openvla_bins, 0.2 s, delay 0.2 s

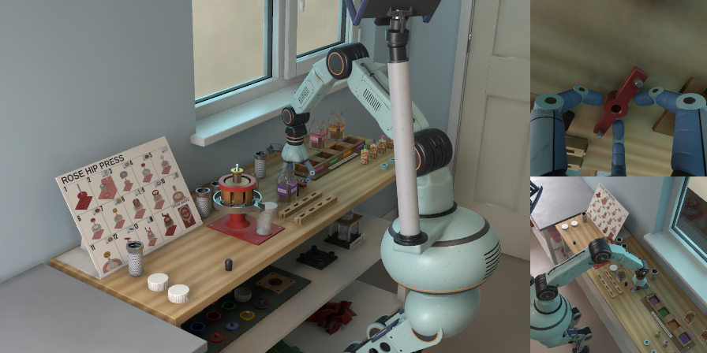R 103 21 2592, 0 92 39, 74 -26 63, 46, tips 0 -31 133, 27 16 133, -27 15 132. Base. Camera 1041, 1 -92 -39

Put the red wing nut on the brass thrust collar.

128 128 128 128 128 128 69 128 131 128 125 126 128 131 127 129 128 128 128
